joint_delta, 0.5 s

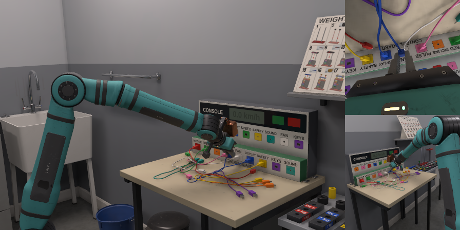R joints 13 13 101 52 38 -71, 890 -81 73, 66 34 -67, -42 91 5, 15. Camera 66 -1405 531, 38 91 -18, 92 -39 -4

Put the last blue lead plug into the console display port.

R419461471322442757485
